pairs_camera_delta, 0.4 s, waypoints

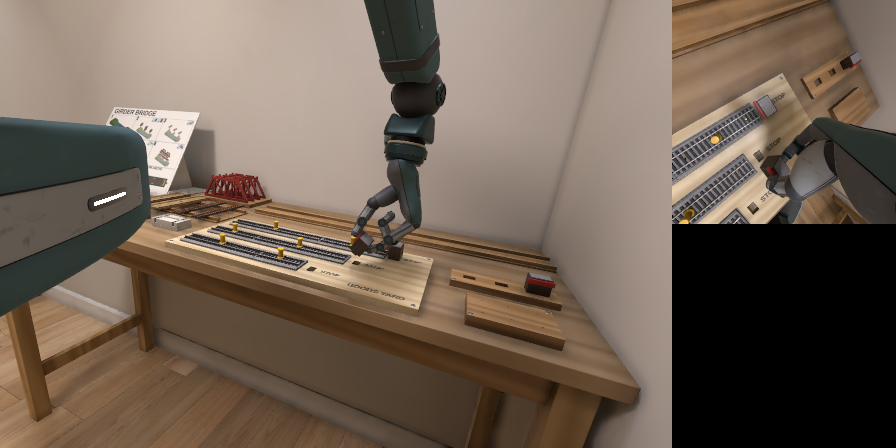R 51 24 515, -73 66 20, 66 75 -3, 11, tips 15 29 125, 15 65 126, 7 45 62. Base. Camera 226, 8 -96 -27

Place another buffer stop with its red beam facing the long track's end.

position x=+4 y=+11 z=+18 rotation rx=+0.4 ry=+0.6 rz=-0.2 grip=-11 thumb thumb_x=+1 thumb_y=+9 thumb_z=-2 index index_x=+2 index_y=-9 index_z=-3 middle middle_x=+0 middle_y=+0 middle_z=+0 | base forward=+0 left=+0 turn_left=+0.0
